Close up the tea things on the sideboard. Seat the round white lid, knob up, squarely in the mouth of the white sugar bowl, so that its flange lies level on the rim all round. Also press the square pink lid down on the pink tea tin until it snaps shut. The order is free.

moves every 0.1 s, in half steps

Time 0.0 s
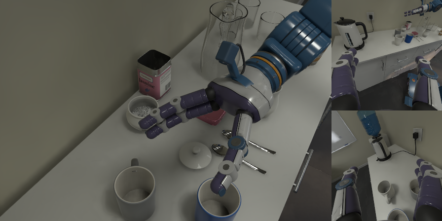C547 R503579306427527437444529577126t500425646i512574647m488574647e613522376 L529580168454536582587498550126t500575645i512426647m488426647e630538159

R506500504t500501500i500499500m500499500 L507498501500498500500
R502512521505504496500t500512500i500488500m500488500 L507496492
R504538536514504489500
R502566559525508483500t500511499i500489499m500489499
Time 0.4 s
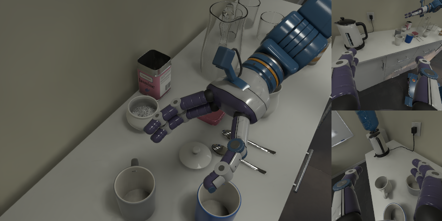C547 R503585311428536440446526580110t500436646i512563647m488563647e613524378 L529579167454536581586497551126t500575645i512426647m488426647e630538159

R497586586534516479500t500507499i500490499m500490499 L507498501
R497586604540524481500t500506500i500489500m500489500
R500578614545530483500t500506500i500488500m500488500
R508568616547534486500t500506500i500488500m500488500
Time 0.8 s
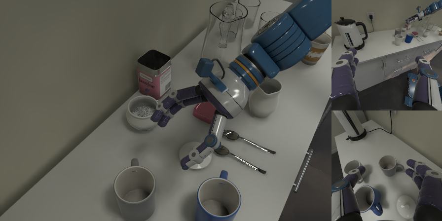C547 R501603332426559466463507593090t500443646i512550647m488550647e613533387 L529579167454536581586497551126t500575645i512426647m488426647e630538159

R517562616547538491500t500507500i500488500m500488500
R529568610548538494500t500508500i500488500m500488500
R544574594547534501500t500509500i500488500m500488500
R554568560538526506500t500509500i500488500m500488500
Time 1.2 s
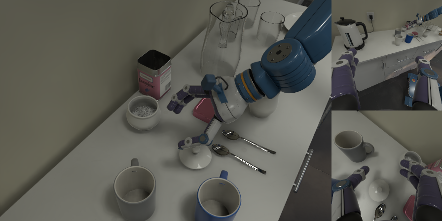C547 R506619352423564505486476596066t500453646i512536647m488536647e612541393 L529579167454536581586497551126t500575645i512426647m488426647e630538159

R560558527527516509500t500509500i500489500m500489500
R556544506518508509500t500509500i500495500m500495500
R548528499509504509500t500511500i500496500m500496500
R534514501504502507500t500512500
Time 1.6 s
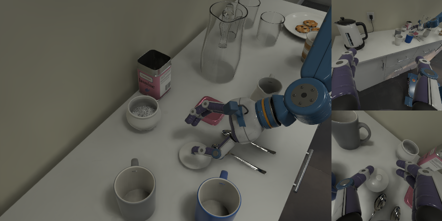C547 R515627351420558516494465594047t500464646i512529647m488529647e608545393 L529580167454536581586497551126t500575645i512426647m488426647e630538159

Rt500503499i500496499m500496499
Rt500511497i500489497m500489497
Rt500505499i500496499m500496499
R510494511t500513497i500493498m500493498
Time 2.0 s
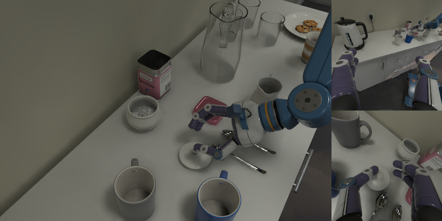C547 R516628351420557516494465594031t500474644i512521645m488521645e607545393 L529579167454536581586497551126t500575645i512426647m488426647e630538159

Rt500499502i500506502m500506502
hold
hold
hold
Rt500499500
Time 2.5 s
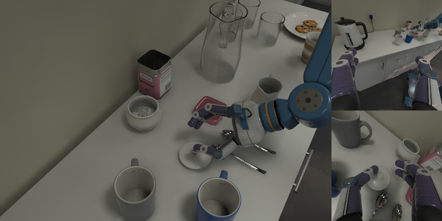C547 R516628351420557516494465594037t500473646i512527647m488527647e607545393 L529579167454536581586497551126t500575645i512426647m488426647e630538159

R510494515
R511494514
hold
hold
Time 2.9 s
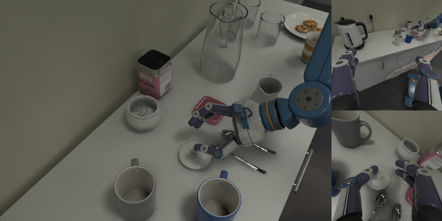C547 R516628351420557516494465594038t500472646i512527647m488527647e608546394 L529579167454536581586497551126t500575645i512426647m488426647e630538159

hold
R509506509500498500500t500505500i500495500m500495500
R510520506
R511530504500498500500t500505500i500495500m500495500
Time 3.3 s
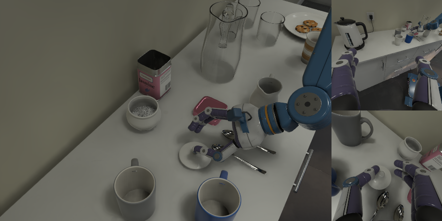C547 R516631350419557515493465593030t500476646i512523647m488523647e606546392 L530579167453536581586497551126t500575645i512426647m488426647e630538159

R510534502t500505500i500495500m500495500 L506498499
R508530503500498500500t500505500i500495500m500495500
R507522505t500505500i500495500m500495500
R509514509t500505500i500495500m500495500
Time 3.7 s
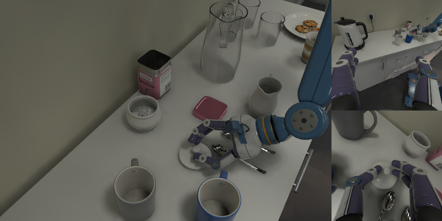C547 R517638349419557514492465593019t500482646i512518647m488518647e599544387 L529579167453536581586497551126t500575645i512426647m488426647e630538159

R507508510t500505500i500495500m500495500
Rt500505500i500495500m500494500
Rt500500499i500494500m500499500
R507496510t500499500i500494500
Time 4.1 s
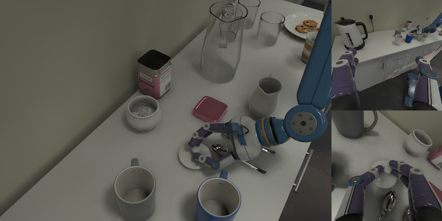C547 R517639349419557514492465593013t500485646i512513647m488516648e598544385 L529579167454536581586497551126t500575645i512426647m488426647e630538159

Ri500494500
Ri500494500
Rt500501499i500499499m500498499
Rt500506498i500497498m500494498
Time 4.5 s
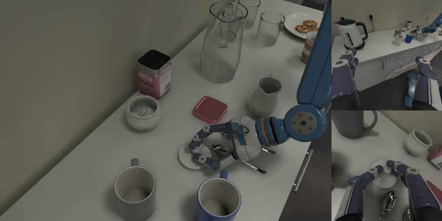C547 R517639349419557514492465593011t500484645i512507646m488516647e598544386 L529579167454536581586497551126t500575645i512426647m488426647e630538159

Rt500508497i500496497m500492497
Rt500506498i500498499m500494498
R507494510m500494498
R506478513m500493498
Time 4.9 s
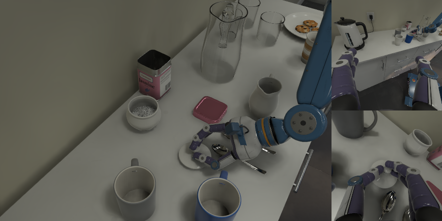C547 R517638349419557514492465593008t500485645i512505645m488515647e598544386 L529579167454536581586497551126t500575645i512426647m488426647e630538159

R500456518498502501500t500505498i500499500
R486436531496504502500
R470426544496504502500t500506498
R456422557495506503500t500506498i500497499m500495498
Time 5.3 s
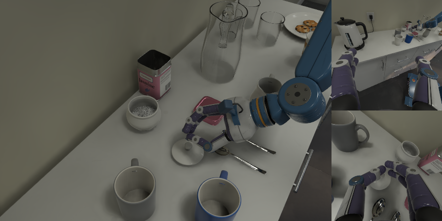C547 R511626354419557514494467594000t500490643i512504645m488509645e607546393 L530579167454536581586497551126t500575645i512426647m488426647e630538159

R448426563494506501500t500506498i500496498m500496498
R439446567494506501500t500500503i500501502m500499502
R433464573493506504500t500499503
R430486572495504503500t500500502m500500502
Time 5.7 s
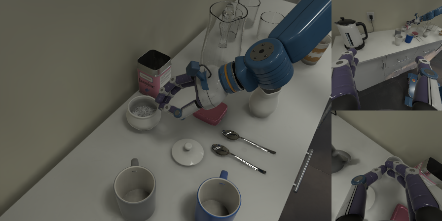C547 R495616367419557514498473596000t500492645i512504646m488508647e610544394 L529579167453536581586497551126t500575645i512426647m488426647e630538159

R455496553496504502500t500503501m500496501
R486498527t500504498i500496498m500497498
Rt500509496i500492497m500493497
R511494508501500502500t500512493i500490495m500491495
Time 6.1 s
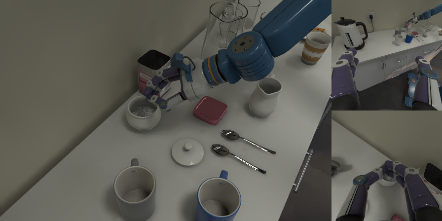C547 R490617371419557515499474596000t500495644i512503646m488504645e607543391 L529579167453536581586497551126t500575645i512426647m488426647e630538159

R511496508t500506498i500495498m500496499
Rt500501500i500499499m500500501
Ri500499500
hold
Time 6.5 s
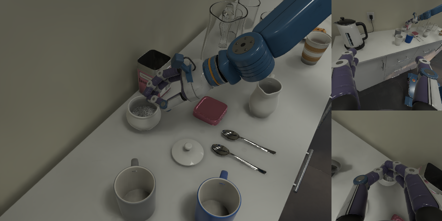C547 R490617371419557514498473596000t500495645i512503646m488505646e607543391 L529579167454536581586497551126t500575645i512426647m488426647e630538159

R511494508
R521500498t500496500i500503500m500504500
R538506486504502498500t500486501i500514501m500514501
R557516470506502499500t500481500i500522500m500519500
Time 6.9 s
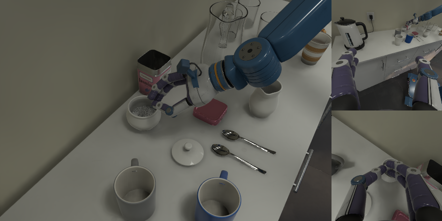C547 R494618367419557516499472596006t500488645i512510647m488511647e607543391 L529579167454536581586497551126t500575645i512426647m488426647e630538159

R572522456508500498500t500481500i500521500m500519500
R578526451508500498500t500488500i500513500
R577526452508500498500
R562522463505500497500
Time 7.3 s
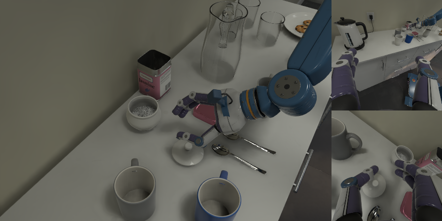C547 R508625355420557518498466594037t500473645i512526647m488527646e606540389 L529579167454536581586497551126t500575645i512426647m488426647e630538159

R545514478504500498500i500501500
R528506493
R513500505502500499500
hold
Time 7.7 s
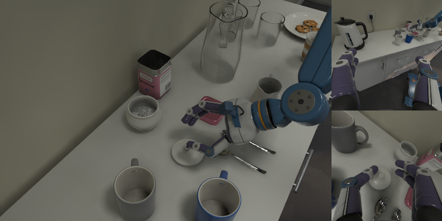C547 R512626352420557519498465594038t500472645i512527647m488527647e603537385 L529579167454536581586497551126t500575645i512426647m488426647e630538159

hold
hold
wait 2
R506510508t500505500i500494500m500495500
R506524508
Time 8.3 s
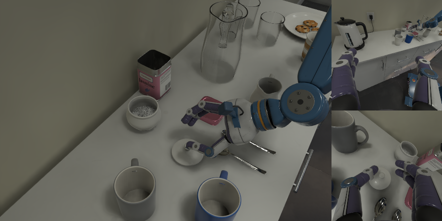C547 R512627352420557519498465594036t500473645i512526647m488526646e602537384 L529579167454536581586497551126t500575645i512426647m488426647e630538159

R505534506t500505500m500495500
R504538507498500501500t500505500i500494500m500495500
R505534506t500505500i500494500m500495500
R505526506t500505500i500494500m500495500
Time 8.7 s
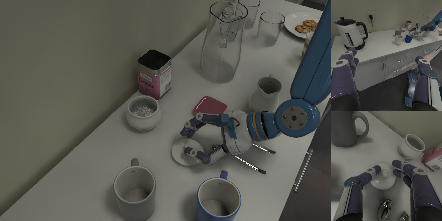C547 R512635351420557519498466594025t500479645i512520647m488521647e596539380 L529580167453536581586497551126t500575645i512426647m488426647e630538159

R505518506t500505500i500494500m500495500
R505510506t500505500i500494500m500495500
Rt500505500i500494500m500495500
R506498508t500499500i500494500m500500499
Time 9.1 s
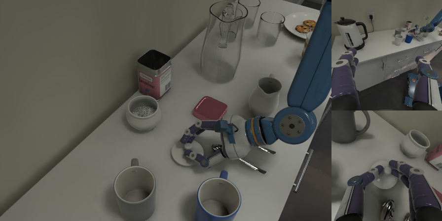C547 R512639351420557519497466594013t500485646i512512647m488517647e593539378 L529579167453536581586497551126t500575645i512426647m488426647e630538159

Rt500499500i500494500
Ri500494500
Rt500505499i500498499m500496500
Rt500510497i500496497m500492499
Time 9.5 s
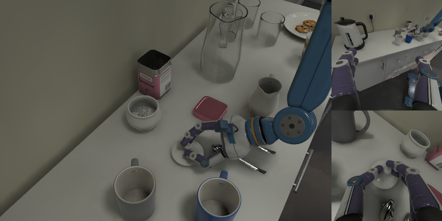C547 R512639351420557519497466594010t500484646i512506647m488517646e593539378 L529579167454536581586497551126t500575645i512426647m488426647e630538159

R506498508t500514495i500494496m500489497
Rt500512495m500488496
Rt500511495i500495498m500486495
R504494509
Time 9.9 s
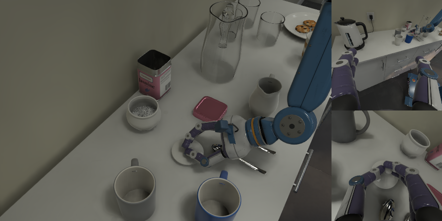C547 R512639351420557519498466594004t500488645i512500643m488517647e593539378 L529579167454536581586497551126t500575645i512426647m488426647e630538159

R503478510
R500460513m500485495
R490442525497500499500
R478430537496502500500
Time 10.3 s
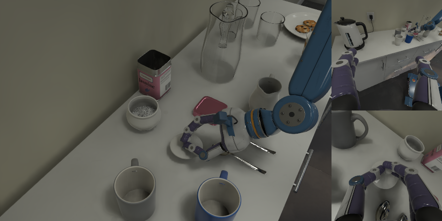C547 R510632353420558518497466594003t500488645i512499643m488517647e599539383 L529580167454536581586497551126t500575645i512426647m488426647e630538159

R466424548495502503500
R457428554495502503500
R448444563495502503500
R442462568495502503500t500510496m500484494
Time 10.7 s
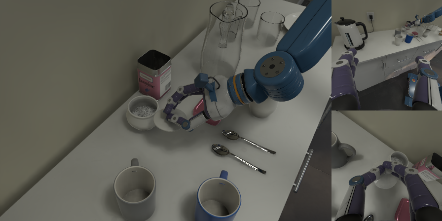C547 R500619362420558517499471596003t500488645i512499643m488517647e608542391 L529579167454536581586497551126t500575645i512426647m488426647e630538159

R438482570493502504500
R445496565495502503500
R458502551496500502500
R475500536
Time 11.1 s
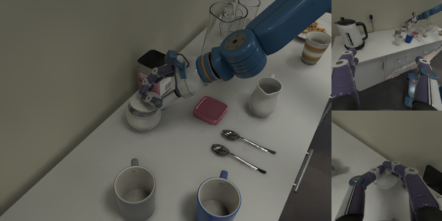C547 R486618374419557514499475597003t500488645i512499643m488517647e604542389 L529579167453536581586497551126t500575645i512426647m488426647e630538159

R493498521
hold
hold
hold
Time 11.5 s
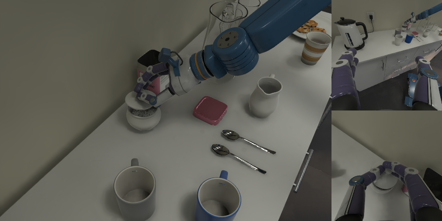C547 R484618376419557514499475597003t500488645i512499643m488517647e603542388 L529579167454536581586497551126t500575645i512426647m488426647e630538159

hold
hold
R512504510494502501500
R514512511492502502500t500509496m500483493
R512512512494500501500
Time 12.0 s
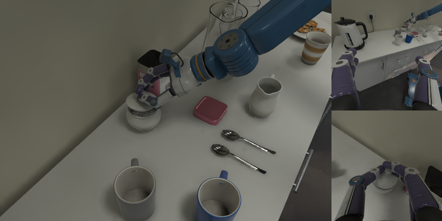C547 R485620376419557512500478598003t500488645i512499643m488517647e603544390 L529579167454536581586497551126t500575645i512426647m488426647e630538159

R510508511496500500500
R511500513
R511496514i500501500
R512494516
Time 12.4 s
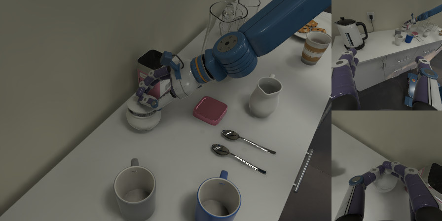C547 R485622377419557511499480598003t500488645i512499643m488517647e603546391 L529579167454536581586497551126t500575645i512426647m488426647e630538159

R511496517503502501500
R510498511511502499500
R508500503516500497500i500498499
R506502499518500496500
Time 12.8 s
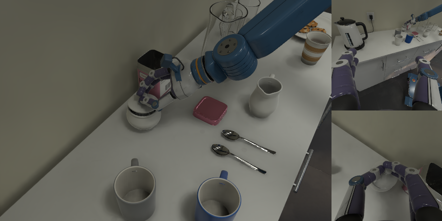C547 R485623377420558515499474597004t500488645i512500643m488517647e602545389 L529579167453536581586497551126t500575645i512426647m488426647e630538159

R505504497520500495500
R505504497515500495500
R505502502510502497500
R507500505
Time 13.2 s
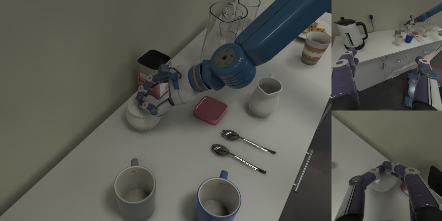C547 R484624376421558521498464593003t500488645i512499642m488517647e597541383 L529579167453536581586497551126t500575645i512426647m488426647e630538159

hold
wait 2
Rt500505499m500491497
R505496506t500499500i500499500m500499500
Rt500498500i500502500m500502500
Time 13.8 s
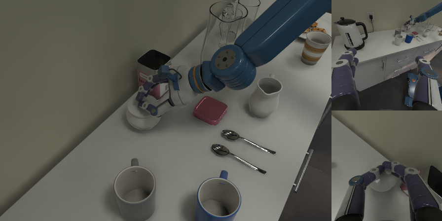C547 R485624376421558521498463593004t500487645i512499642m488517647e597541383 L529579167454536581586497551126t500575645i512426647m488426647e630538159

R506496508t500496500i500505501m500504500
Rt500490500i500517502m500510499
R508492507t500476500i500528504m500522499
R512478507t500468500i500541503m500530499
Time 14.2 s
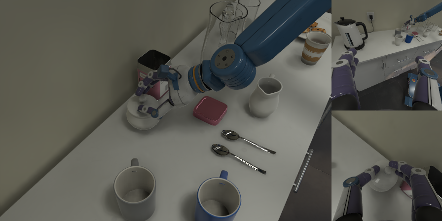C547 R485624376421558521498463593037t500471646i512518645m488532647e597541383 L529579167454536581586497551126t500575645i512426647m488426647e630538159

R519462511t500464500i500539504m500536500
R531448514498506501500t500466500i500544501m500535500
R545448518496512502500i500531499m500521499
R557464521495526504500
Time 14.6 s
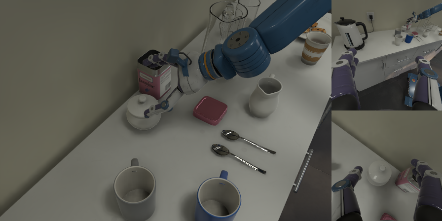C547 R489615377422558523502464593112t500435646i512562648m488567647e605541389 L529579167454536581586497551126t500575645i512426647m488426647e630538159

R564484522492540506500t500494499
R566496521488548508500m500501500
R565504519488550508500t500499500
R563508520490548507500i500501500
